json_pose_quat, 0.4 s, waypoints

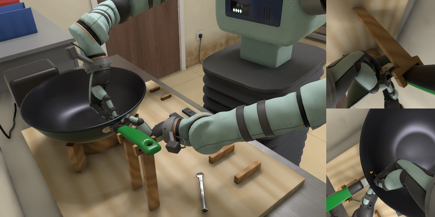R 577 -18 1018, 1 89 -46, 26 -45 -86, 0, tips 11 40 103, 18 41 105, 3 40 104. L 576 -3 1005, 48 -74 48, -16 46 87, 6, tips 14 -26 90, 15 -53 91, 5 -37 58. Base. Camera 831 485 1397, -52 -65 -56, -75 66 -7
{"right": {"position": [0.577, -0.018, 1.018], "rotation": [0.513, -0.848, -0.109, -0.069], "gripper": 0.000, "thumb": [0.011, 0.040, 0.103], "index": [0.018, 0.041, 0.105], "middle": [0.003, 0.040, 0.104]}, "left": {"position": [0.576, -0.003, 1.005], "rotation": [0.838, 0.480, 0.173, 0.193], "gripper": 0.006, "thumb": [0.014, -0.026, 0.090], "index": [0.015, -0.053, 0.091], "middle": [0.005, -0.037, 0.058]}, "base": [0.000, 0.000, 0.000]}

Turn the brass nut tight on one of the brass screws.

{"right": {"position": [0.577, -0.016, 1.016], "rotation": [0.513, -0.849, -0.109, -0.069], "thumb": [0.014, 0.051, 0.098], "index": [0.016, 0.032, 0.101], "middle": [0.004, 0.038, 0.103]}, "left": {"position": [0.579, -0.002, 1.005], "rotation": [0.833, 0.490, 0.196, 0.169], "gripper": 0.005, "thumb": [0.015, -0.027, 0.090], "index": [0.015, -0.052, 0.092], "middle": [0.005, -0.037, 0.062]}}
